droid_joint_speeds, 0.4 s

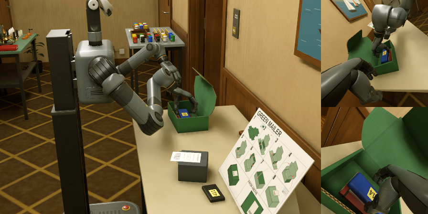R joints 37 16 -64 110 -1 -106 66, 479 42 864, 5 -21 -98, 100 4 4, 64, tips 17 6 124, 27 87 125, 6 87 125, -16 87 121. L joints -5 40 17 133 80 -90 -32, 438 274 935, 8 -11 -99, -50 85 -14, 42, tips 17 -18 123, 26 -76 124, 6 -76 125, -15 -76 121. Torso joints 618. Base. Camera 115 -1781 1605, 12 93 -36, 99 -13 -2

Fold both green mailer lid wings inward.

[-0.10, 0.13, 0.26, 0.51, 0.14, -0.05, -0.23, 0.33, 0.000, 0.000, 0.000, 0.000, 0.000, 0.000, 0.000, 0.000, 0.000, 0.000, 0.000, 0.000, 0.00, 0.00, 0.00, 0.01, 0.00, 0.00, 0.01, 0.56, 0.000, 0.000, 0.000, 0.000, 0.000, 0.000, 0.000, 0.000, 0.000, 0.000, 0.000, 0.000, 0.000, 0.000, 0.000, 0.000]
